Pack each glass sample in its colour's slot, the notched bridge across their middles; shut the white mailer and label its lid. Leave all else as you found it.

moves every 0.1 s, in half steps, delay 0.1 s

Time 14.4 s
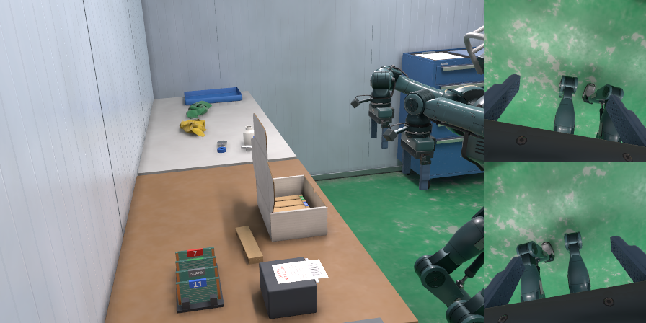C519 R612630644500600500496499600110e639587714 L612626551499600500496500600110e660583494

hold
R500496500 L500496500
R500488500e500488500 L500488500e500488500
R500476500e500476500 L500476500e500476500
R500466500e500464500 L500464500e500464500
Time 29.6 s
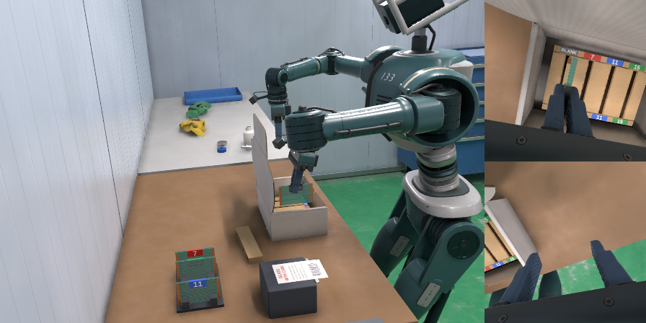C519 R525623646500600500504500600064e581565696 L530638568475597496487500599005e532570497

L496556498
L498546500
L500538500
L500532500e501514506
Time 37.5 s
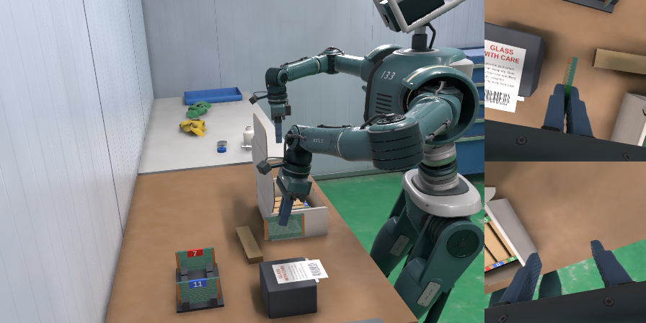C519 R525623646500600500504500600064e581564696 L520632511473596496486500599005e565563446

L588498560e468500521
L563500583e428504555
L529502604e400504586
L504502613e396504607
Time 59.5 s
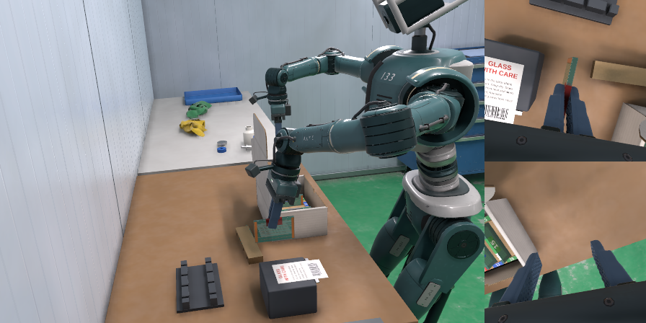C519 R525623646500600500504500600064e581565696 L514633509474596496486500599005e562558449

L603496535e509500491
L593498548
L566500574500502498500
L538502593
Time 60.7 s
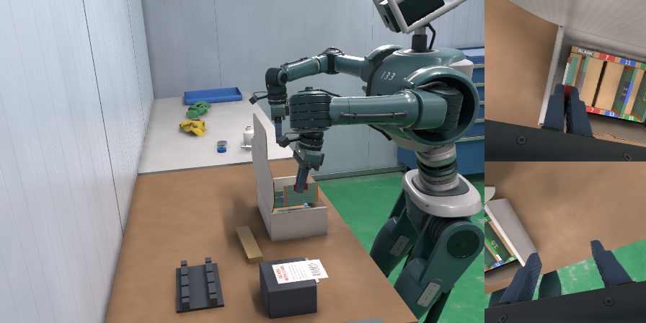C519 R525623646500600500504500600064e581564696 L533633562475597496486500599005e533558491

L489502585e491506585
L491500561
L495498532
L497498510
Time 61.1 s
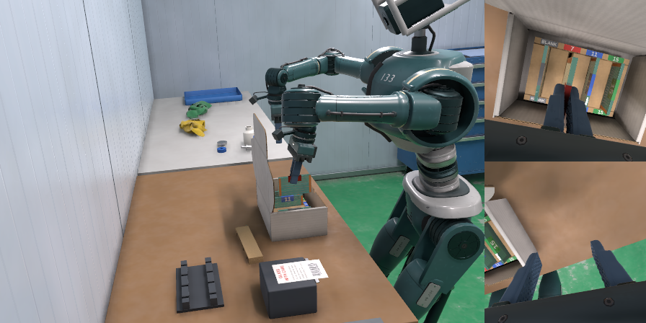C519 R525623646500600500504500600064e581565696 L530633579475597496486500599005e531560508

hold
hold
Re502490502 L492518499
L484536496500500502500
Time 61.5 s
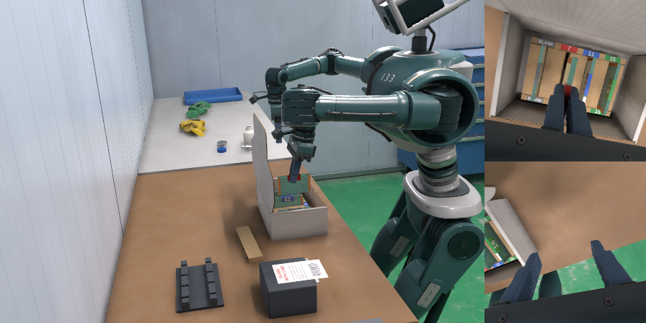C519 R525623646500600500504500600064e581565696 L530634579475597497486500599005e531561509

L484554496
L490562497
L494556499
L498546500
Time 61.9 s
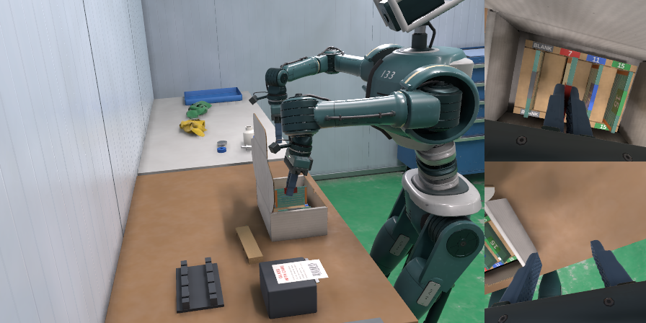C519 R525623646500600500504500600064e581564696 L527645578474597497486500599005e530566510

L500538500500500500500
L502532500
L500530500e501512508
L500528500
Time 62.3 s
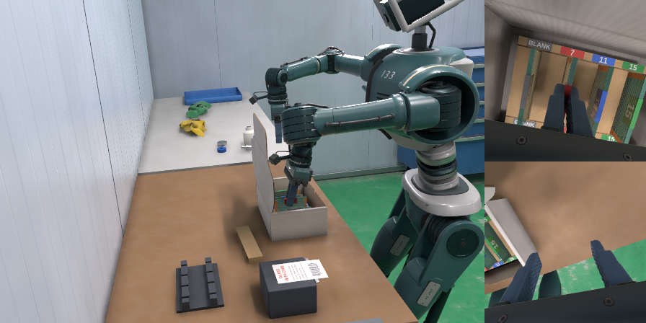C519 R525623646500600500504500600064e581564696 L527653579474597497486500599005e531571511

L500518500
hold
hold
L500504498500500500525
hold
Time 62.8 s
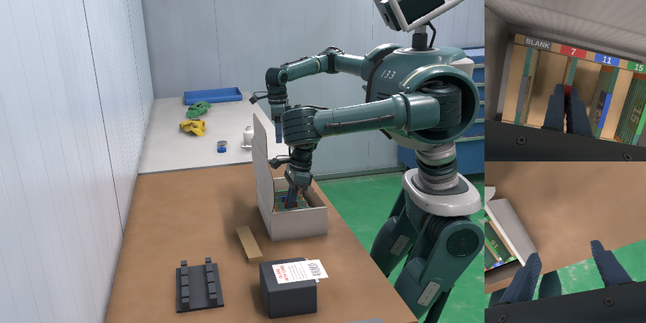C519 R526623646500600500504500600064e581564696 L527655579474597497486500599005e531573512

hold
hold
hold
hold
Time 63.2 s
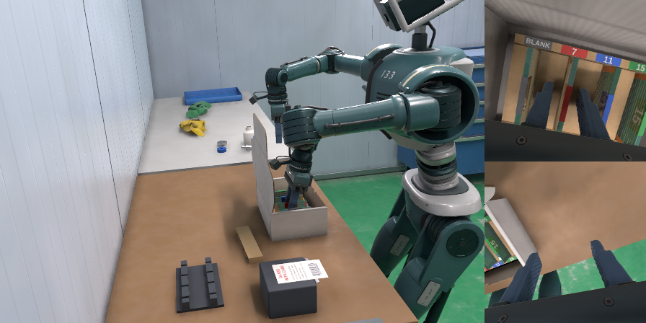C519 R526623646500600500504500600064e581564696 L527656578474597497486500599030e531573512

L500488500
L500466500
L507442489500502500534
L522428468500504500500
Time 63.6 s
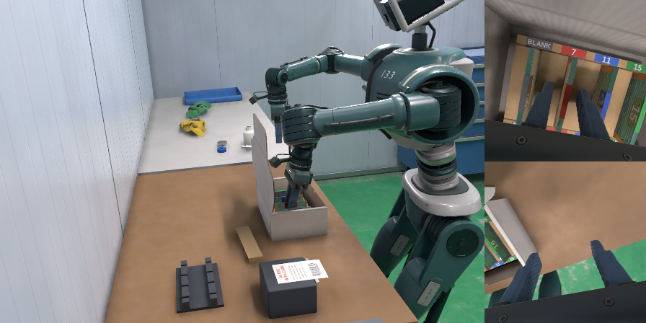C519 R525623646500600500504500600064e581564696 L527653578474597497486500599030e530571512

L527436441498516498500e503446432
L523462414498536498500e512452407
L519484399498550496500
L517492395498554496500
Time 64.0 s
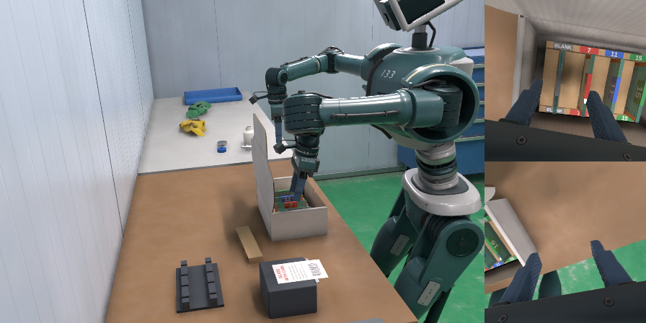C519 R526623646500600500504500600064e581564696 L532641567474597500499500600061e531561498

L515492397496554496500
L517494397496556496500e561476380
L517494397496556496500e575476379
L517492397498554498500e591486381
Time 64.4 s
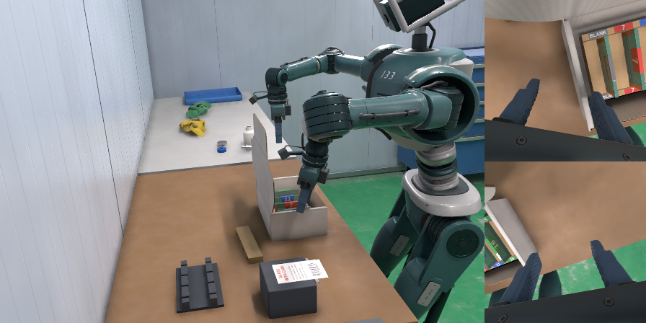C519 R525623646500600500504500600064e581564696 L535639545478597508538501592064e541557472

L511492401498554498500e602508390
L500494409498556496500e605524403
L476496421496556496500e586526431
L449496436496556498500e548506467
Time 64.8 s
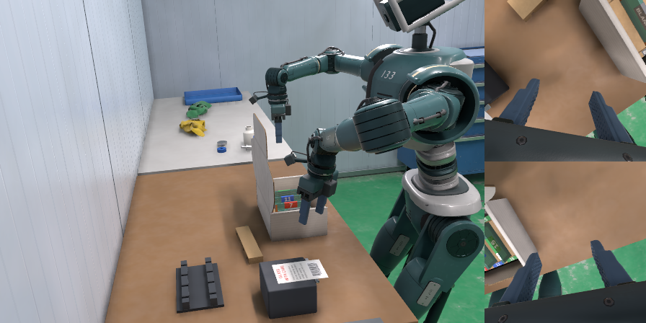C519 R526623646500600500504500600064e581564696 L537638525484598514571501570064e562557449

L422496455496554498500
L402496473496550498500
L392496490498542498500
L389498502498534500500
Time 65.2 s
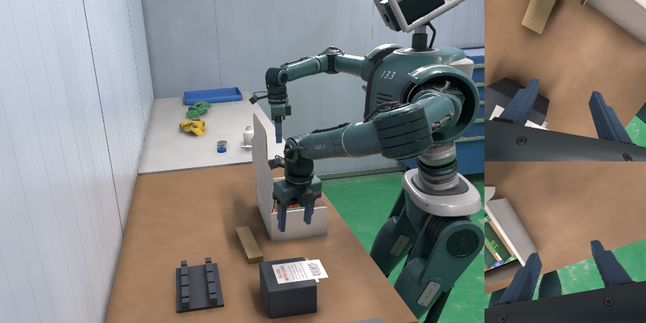C519 R526623646500600500504500600064e581564696 L522637515493598517592500539064e565557446

L402498512498522502500
L424498516500512502500e453498543
L452498513
L479500506
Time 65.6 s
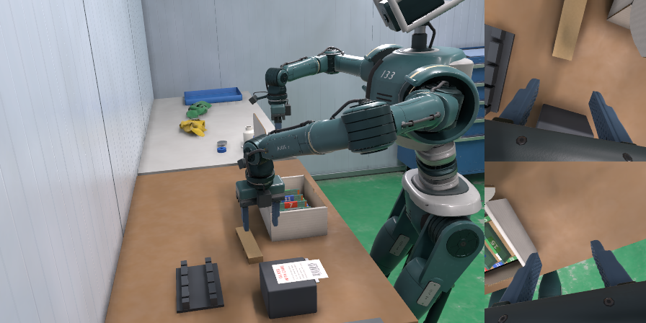C519 R525623646500600500504500600064e581564696 L503636517496598517597500522064e554557456

hold
hold
hold
L497516510494500499497
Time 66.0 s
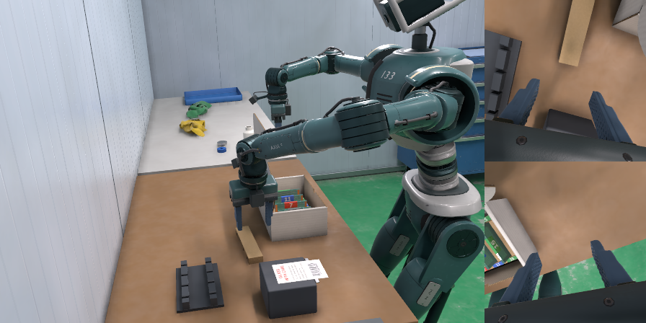C519 R526623646500600500504500600064e581564696 L500636517496598517598500522064e552557457

L496536520490500497500
L494560536484500496500
L491576543480500496500
L493582548482502496500e445530581
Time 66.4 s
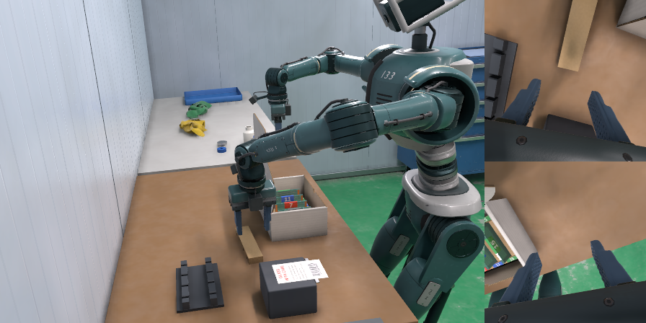C519 R525623646500600500504500600064e581564696 L499643521497599511598500522061e547559463

L493578544486502497500
L494568538492500499500
L497558530496500502500
L498542522
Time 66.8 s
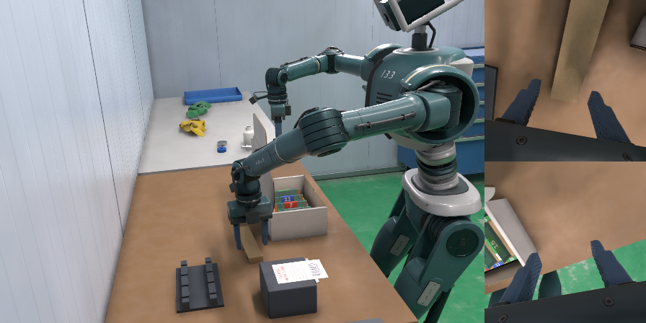C519 R525623646500600500504500600064e581564696 L498659530500600501598499522061e537567478

L498530514
L499516508
hold
hold
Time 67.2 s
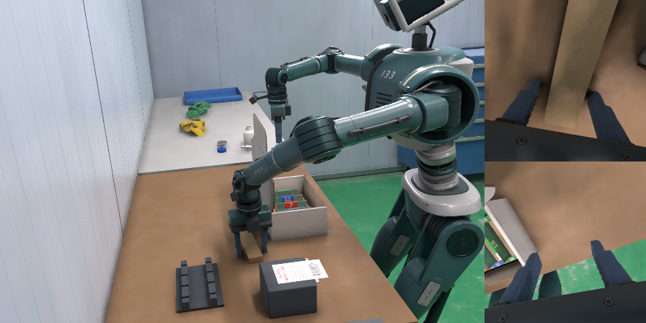C519 R526623646500600500504500600064e581564696 L497666534500600500598500521061e536572483

L502500500500500500476
hold
hold
hold
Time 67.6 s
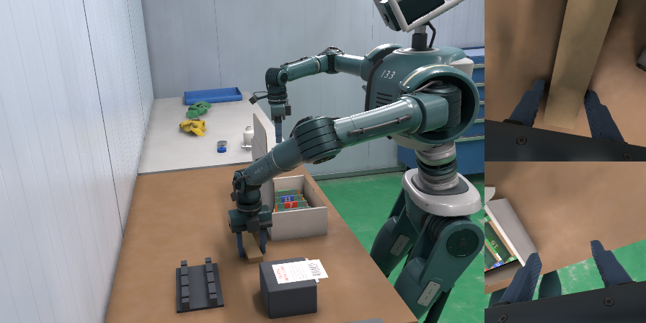C519 R525623646500600500504500600064e581564696 L497666534499600500598500521047e536572483

hold
hold
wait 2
L501484492
L502466482
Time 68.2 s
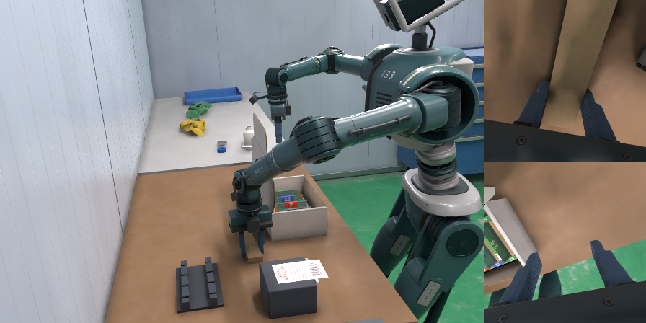C519 R525623646500600500504500600064e581564696 L498666534500600500598500521039e536572483

L504442464e514456461
L506424448
L507416434
L510420423500500498500
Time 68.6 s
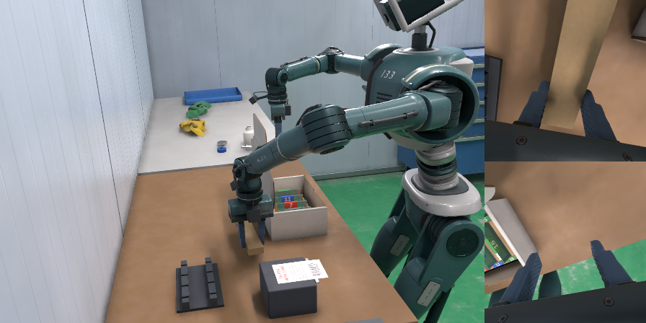C519 R525623646500600500504500600064e581564696 L498653525499600500598501521039e539564475

L516436409
L525456400e560474428
L541474400
L558484410
